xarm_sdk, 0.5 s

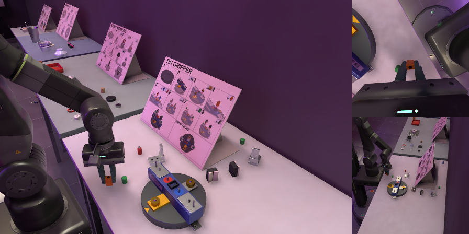R 255 -112 47, 0 0 -100, -86 51 0, 19. Base. Camera 59 -695 613, 53 68 -51, 79 -61 0
arm.set_servo_cartesian([255.2, -112.1, 47.3, -179.7, 0.1, -120.4])
arm.set_gripper_position(145)
base.move(0.0, 0.0, 0.0)

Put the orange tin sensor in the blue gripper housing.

arm.set_servo_cartesian([319.6, -190.1, 94.6, -180.0, 0.1, -105.8])
arm.set_gripper_position(2)
base.move(0.0, 0.1, 0.0)
